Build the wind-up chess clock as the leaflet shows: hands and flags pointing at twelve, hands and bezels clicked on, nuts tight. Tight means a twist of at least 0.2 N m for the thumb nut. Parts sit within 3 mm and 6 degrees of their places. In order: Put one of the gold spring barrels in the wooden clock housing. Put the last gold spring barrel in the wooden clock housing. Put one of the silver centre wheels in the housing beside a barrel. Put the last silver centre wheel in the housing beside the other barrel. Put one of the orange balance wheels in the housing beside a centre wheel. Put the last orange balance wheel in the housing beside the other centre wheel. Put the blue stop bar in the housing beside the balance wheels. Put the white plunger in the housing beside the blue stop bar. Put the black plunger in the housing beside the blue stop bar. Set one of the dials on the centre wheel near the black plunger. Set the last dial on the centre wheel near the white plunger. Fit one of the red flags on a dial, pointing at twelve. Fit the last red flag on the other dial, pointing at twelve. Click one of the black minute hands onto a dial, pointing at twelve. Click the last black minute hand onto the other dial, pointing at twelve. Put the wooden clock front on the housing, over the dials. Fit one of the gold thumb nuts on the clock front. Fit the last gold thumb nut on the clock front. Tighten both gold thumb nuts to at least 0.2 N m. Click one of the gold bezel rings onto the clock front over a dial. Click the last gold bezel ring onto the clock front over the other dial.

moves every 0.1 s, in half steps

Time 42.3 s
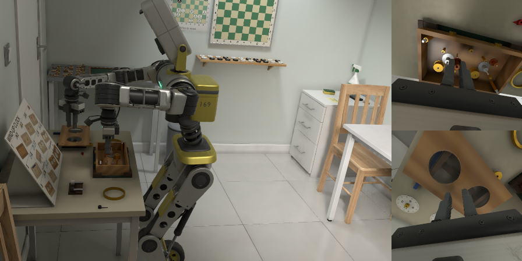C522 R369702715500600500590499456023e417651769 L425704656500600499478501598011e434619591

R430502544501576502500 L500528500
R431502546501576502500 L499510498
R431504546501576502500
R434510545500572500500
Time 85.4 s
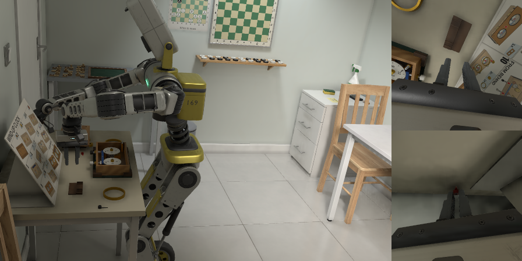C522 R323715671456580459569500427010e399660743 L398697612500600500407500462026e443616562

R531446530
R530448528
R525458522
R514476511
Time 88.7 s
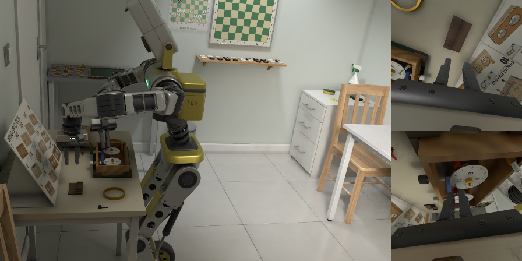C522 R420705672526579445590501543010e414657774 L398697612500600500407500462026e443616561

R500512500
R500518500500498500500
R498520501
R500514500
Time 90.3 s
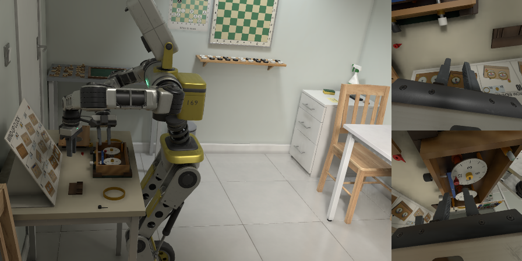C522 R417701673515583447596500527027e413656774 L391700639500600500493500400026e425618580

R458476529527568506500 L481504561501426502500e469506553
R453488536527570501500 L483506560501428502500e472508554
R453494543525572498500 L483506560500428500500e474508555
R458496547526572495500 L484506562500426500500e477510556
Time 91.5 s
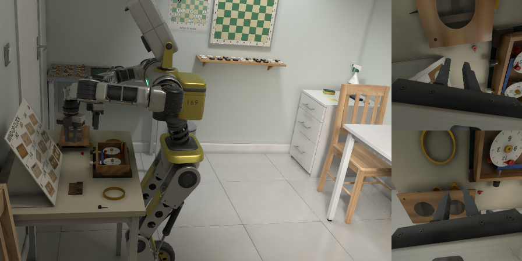C522 R401695704498600498535499406027e411651775 L380703676500600500599500490026e413624616

R501498517505522491500 L495502518500480500500
L498500505500494500500
L500500500
hold
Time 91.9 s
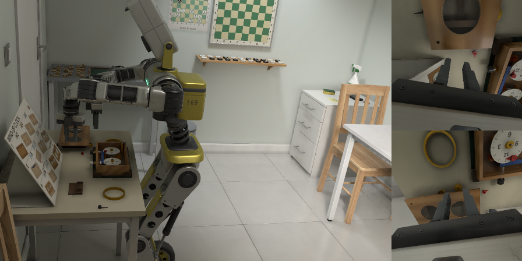C522 R401695705500600500528500404027e411651775 L380704678500600500600500496026e413624619

B499500500
B490500500
B477500500
B468500500
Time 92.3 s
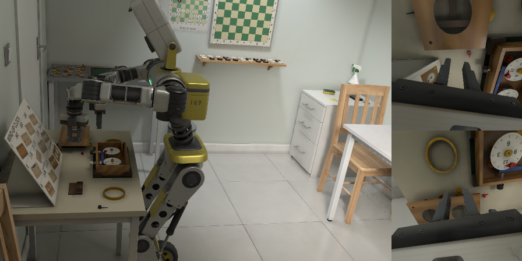C522 R405695706501600500528500404027e416651776 L383704678500600500600500495026e417624620

B470500500
R500500500 B483500500
hold
hold
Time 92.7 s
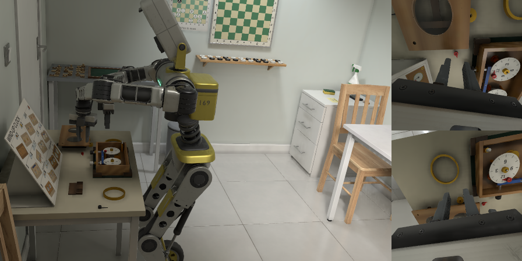C522 R413695708500600500528500404027e424651778 L392704680500600500600500495026e426624622

hold
hold
hold
hold
L500522500
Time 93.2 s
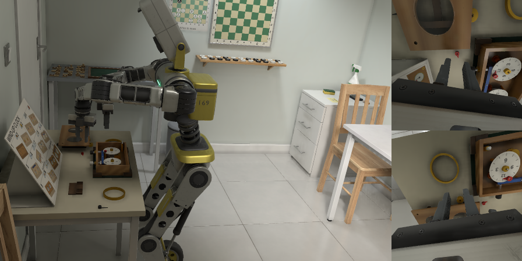C522 R413695707500600500528500404027e423651778 L391704680500600500600500495026e425624621

L500544500
L501554502
L500550500
L500546500
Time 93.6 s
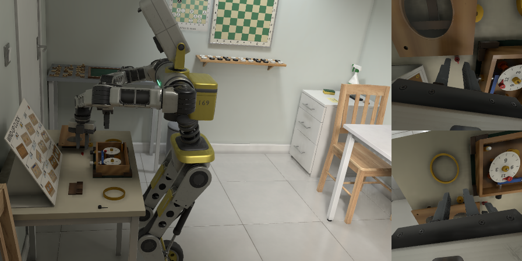C522 R413695708500600500528500404027e423651778 L392714680500600500600500495026e425630623

L500540500
L500524500
L500508500500500500474
hold
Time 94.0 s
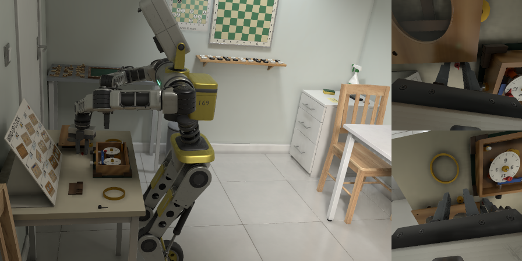C522 R413695707500600500528500404027e423651778 L391719680500600500600500495024e426634625

hold
hold
L500494500
L500472500
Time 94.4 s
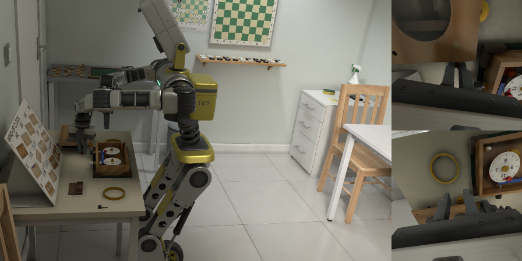C522 R413695707500600500528500404027e423651778 L392718680500600500600500495010e426634625

L500448500500502500500
L499438498500516500500
L503442497500536500500
L509454491500556500500
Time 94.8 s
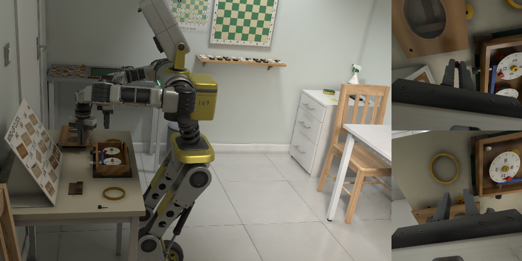C522 R413695707500600500528500404027e423651778 L392706680500600500597500477010e425627622

L516466482500570500500
L524480474500576500500
R496500500 L528488470499578498500
R474506496501502497500 L530492469499578498500
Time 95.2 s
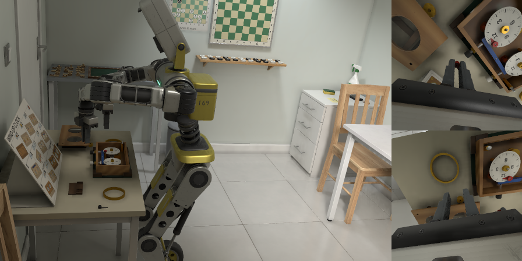C522 R412695707501600500528500404027e423651778 L397702674500600500570500429010e426623614

R446510491502502495500 L530494469500576500500
R419516486503502492500 L530496469500576500500
R402520482503504492500 L530496469499578498500
R393520482502504490500 L530494469499578498500
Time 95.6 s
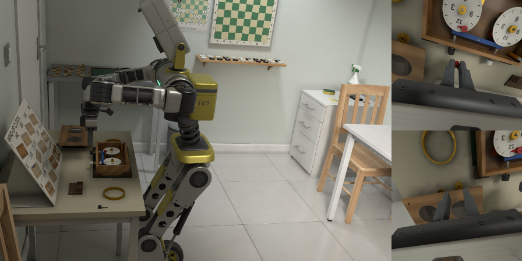C522 R394699704507600502526500403027e418652771 L404701668500600500520500402010e427621606

R392520483502504490500 L530494469500578500500
R393520482503504492500 L530494469502578499500
R395520481501504493500 L530496469500576500500e512486468
R398520482501504493500 L529496472500572500500
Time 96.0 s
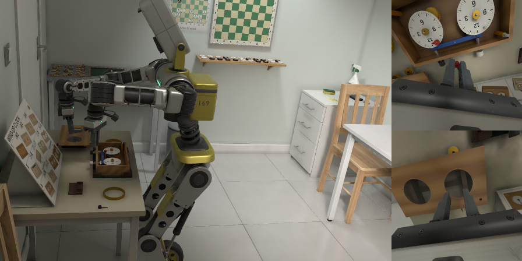C522 R372703700515599503523500403027e411652756 L410700661499600500465500406010e430619598

R404518486501502493500 L527494473499570498500
R420516487502502495500 L526494471499572498500
R438514488503502497500 L529496472500574500500
R462510493502502499500 L531496471500576500500
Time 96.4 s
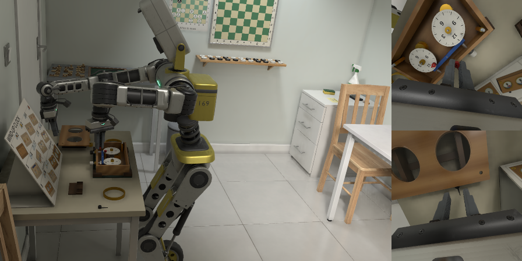C522 R356706698520598504521500402027e405648738 L416698655500600500422500438010e433617591

L530494469500578500500
L530496469499578498500e518490466
L530498469499578498500e517488470
L525510473500576500500e513496481
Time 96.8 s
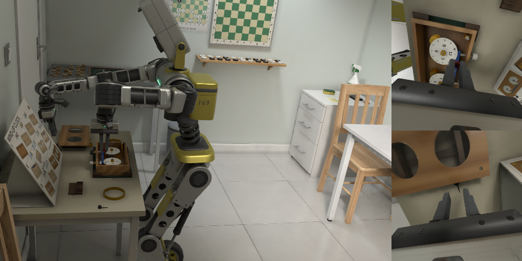C522 R355706698519598504521500402027e405647735 L423698649500600500400500491010e437615584

L520524480500574500500
L510536489500556500500
L505544496500530500500
L502534499500510500500
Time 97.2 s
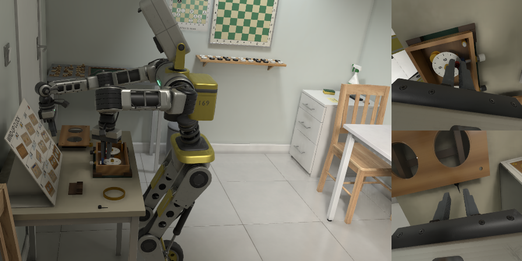C522 R355706698519598504521500402027e405647736 L425706647500600500403500524010e437619583

hold
L500502500500500500500
hold
R500502500
R502512499 L500504500
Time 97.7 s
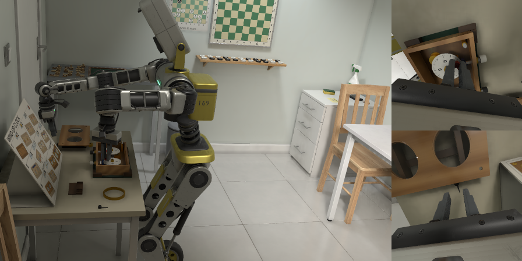C522 R355706698519598504521500402027e405647736 L425706647500600500403500525010e437620583

R506528499 L500508500500498500500
R509540500 L500514500501496502500
R509544500 L500520500
R507540501 L500516500500500500500
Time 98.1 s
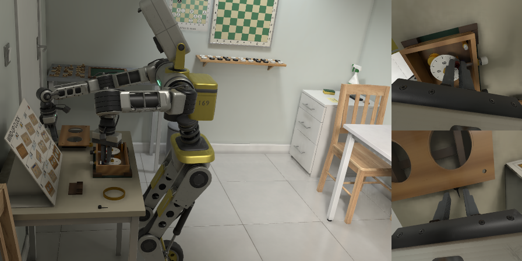C522 R357714698519598504521500402027e406651735 L425709647500600500403500523010e437622583

R507536501
R505524502
hold
R500502500
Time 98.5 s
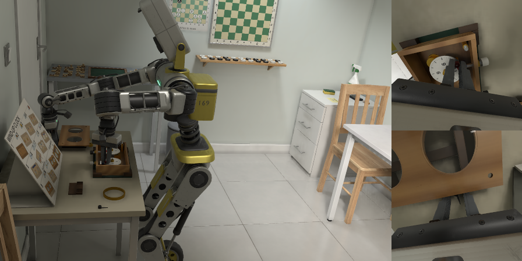C522 R358719698519598504521500402027e407653735 L425710647500600500403500523010e436622583

R499500498499500498473
hold
hold
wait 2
R498498501
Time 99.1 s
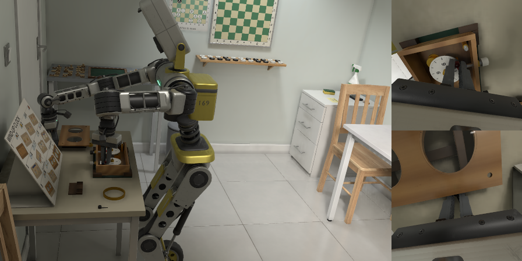C522 R358719698520598504521500402012e407653735 L425710647500600500403500523010e436622583

R494494501
R493482499
R497466499
R500450500
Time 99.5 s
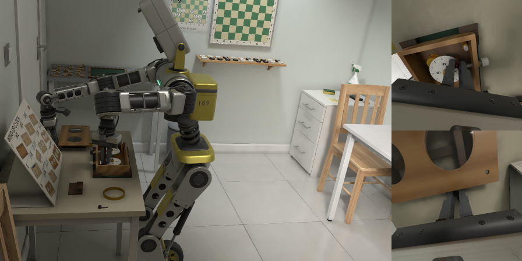C522 R357715698520598504521500402012e406651735 L425710647500600500403500523010e436622583

R500440500
R500446500
R500458500
R500474500
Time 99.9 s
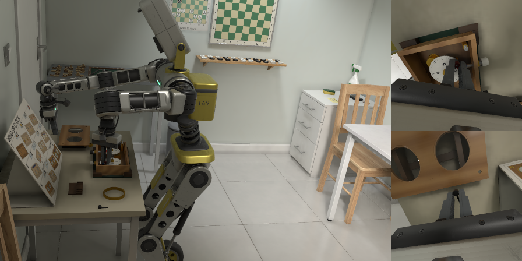C522 R357704698520598504521500402012e405647738 L425710647500600500403500523010e436622583

hold
hold
hold
L500500500500500500510
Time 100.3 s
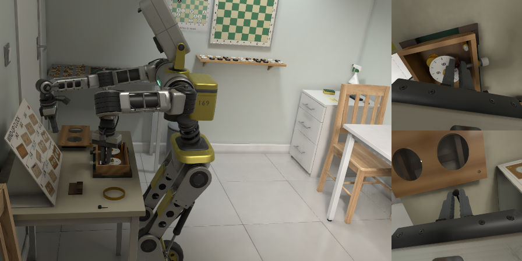C522 R357703698520598504521500402012e404646738 L425710647500600500403500523010e436622583

L500500500500500500507
hold
hold
R502500499
R519500494 L500482500
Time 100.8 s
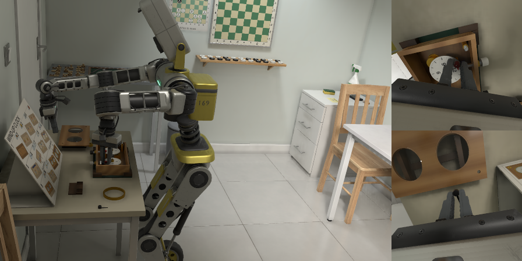C522 R357703698520598504521500402012e404646738 L425710647500600500403500523017e436622583

R544500487 L500458500
R572500479500502500500 L502444484500508500500
R592500475500504500500 L506442460500520500510
R603500470500504500500 L508462429500530500500
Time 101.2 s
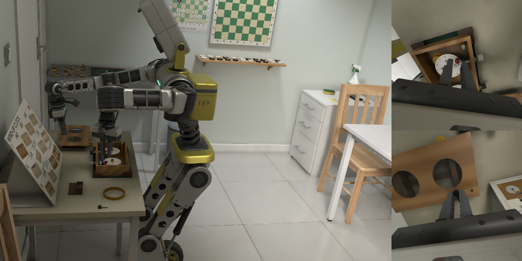C522 R371703694519598504520500402012e407651746 L425700643500600500405499530027e441616578

R605498466499504498500 L511486406500534500500e569482428
R605500466501504497500e510510522 L512502394499536498500e578492424
R606500468501504497500e507506515 L512506394499538498500e585498429
R604500469499504498500 L514506393500538500500
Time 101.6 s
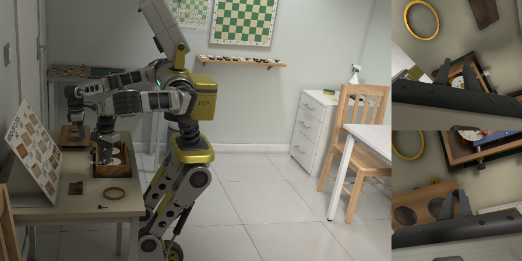C522 R393703687519598504517500401012e410654752 L428698622500600501416500554027e457614563

R606500468499504498500 L512504394498538501500e597518442
R604500469502504499500 L513506391498538501500e601530451
R602500468502504499500e499508483 L511506392497538499500e598528461
R584504473499504498500e495500485 L513508391499536498500e594530471
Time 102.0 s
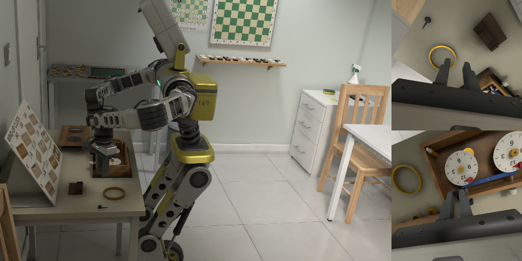C522 R413703681519598503515500401012e411657750 L430699601499600501431499572027e479619551

R558510483e499504487 L512510394499536498500
R531512491 L511530406498538501500
R511506495 L508554420498538501500
L507562447498532501500
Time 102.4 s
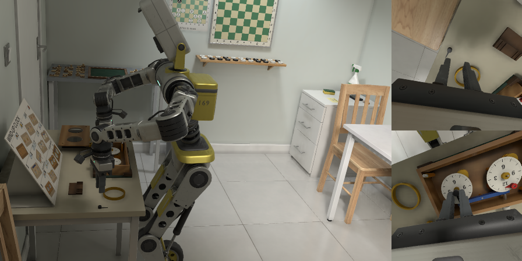C522 R424704678520598503513500401012e411658748 L433704580500600501453499588027e493624549

Re501500502 L502556475500524500500e496520500
L499536494500514500500
hold
hold
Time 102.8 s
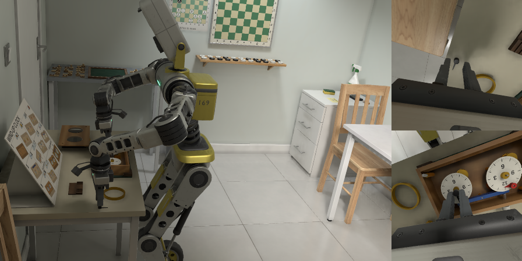C522 R423704678520598502513500401012e411658748 L433714575500600500466500594027e492626549

hold
R500504500500502500500 L503512501
R501510502500504500500 L504522500
R501516502 L504524500
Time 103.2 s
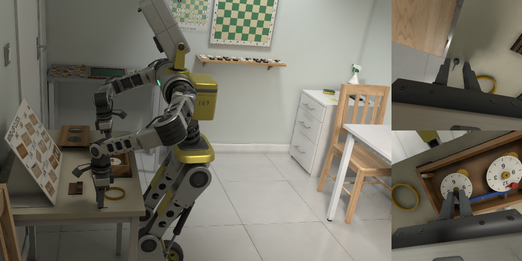C522 R424705678520598502512500401012e411659748 L434716575500600500466500594027e491627549

R500518500 L502520499
R500520500 L500514500
R500518500
R500516500
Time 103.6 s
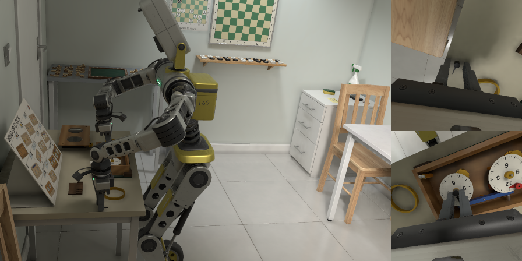C522 R424708678520598502511500401012e412660749 L434719575500600500466500594027e490628549

hold
L500500500500500500473
hold
hold
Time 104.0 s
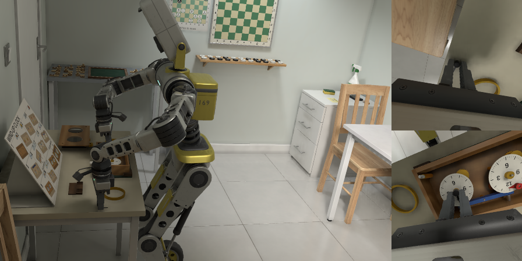C522 R424708678521598502511500401012e412660749 L434719575500600500466500594012e490628549

hold
R498510501 L498490501
R498500501 L498472501
R498496501 L497460499
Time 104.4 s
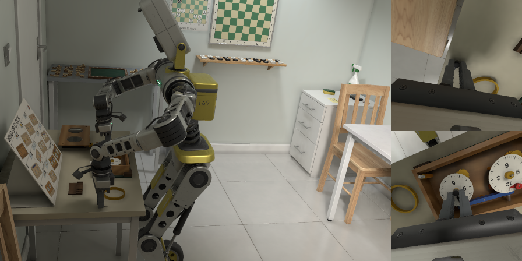C522 R424708678521598502511500401012e412660749 L434718575500600500466500594012e492627549

L499458498
R500496500 L500470500
hold
L500498500
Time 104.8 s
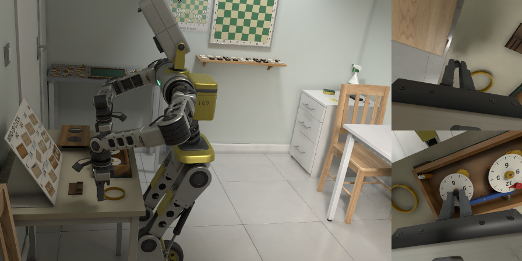C522 R424708678520598502511500401012e412660749 L434710575500600500466500594012e494626548

R500496500
hold
hold
R500500500
R500500500500500500510
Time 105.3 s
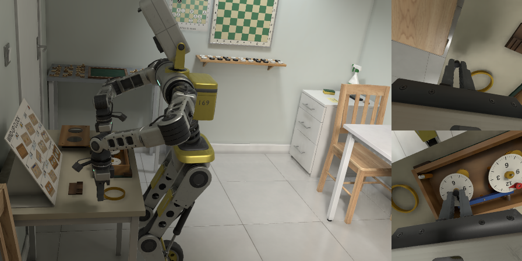C522 R423708678520598502511500401012e412660749 L434710575500600500466500594012e494626548

R500500500500500500507
hold
hold
R500490500500494500500 L501490502500490500500
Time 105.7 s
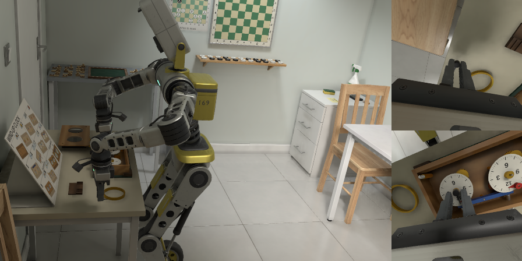C522 R423708678520598502512500401019e412660749 L434710575500600500465500594012e494626548

R499468503501486502500 L500474504500472500500
R491456510501468502540 L498458516500452500500
R477462523499446503540 L499452533499436498500
R463478536499432503540e482446519 L499462551499426498500
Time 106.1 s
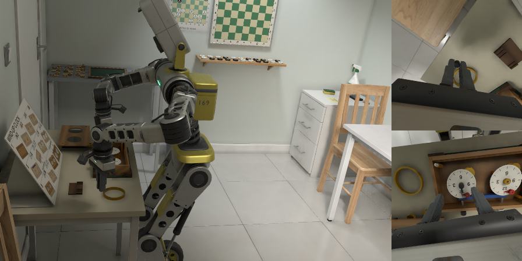C522 R420700681517598507540500409072e409655748 L434702580500600500433500574012e495625548

R456492544497426503529e487446530 L498478564500424500500e466488502
R454498544497426503500 L496492570500422500500
R454500544497426503500 L497498571500422500500
R453502543497426503500 L498500573500422500500
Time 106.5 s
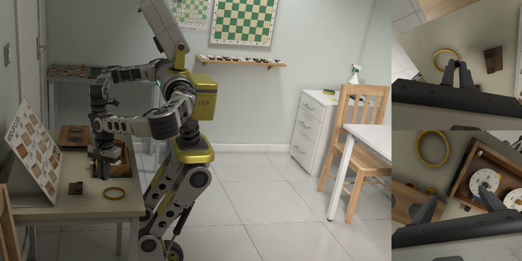C522 R410699691509599512582500443088e408646755 L433700595501600499403501526012e486623550

R453502543496424502500 L498500573501422502500
R453500543496424502500 L498500573501424502500
R453500543495426502500 L498502573502424499500e435498522
R453502543494426501500 L498500573502422499500e432498528
